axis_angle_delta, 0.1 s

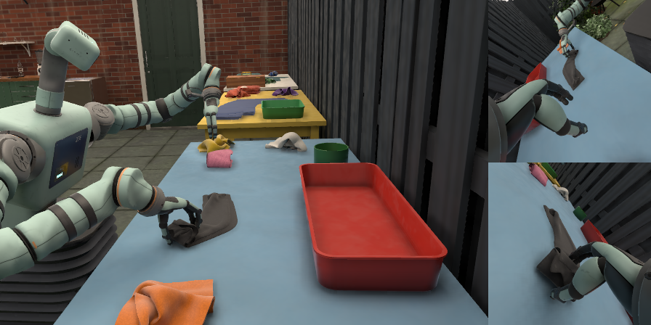R 497 -204 21, 15 16 -98, 67 71 22, 58, tips 13 4 104, 18 74 105, 3 75 105. L 511 253 152, 0 0 -100, -21 98 0, 50, tips 13 -8 105, 18 -71 105, 3 -71 105. Base. Camera 700 -1008 425, -6 96 -29, 100 5 -4

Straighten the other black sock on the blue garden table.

right position: 0.2 0.1 0.0; gripper: 4.9; thumb: 0.0 0.7 0.0; index: 0.0 -0.7 0.0; middle: 0.0 -0.6 0.0
left position: 0.0 0.0 0.0; gripper: 5.0; thumb: 0.0 0.0 0.0; index: 0.0 0.0 0.0; middle: 0.0 0.0 0.0
base: 0.0 0.0 0.0
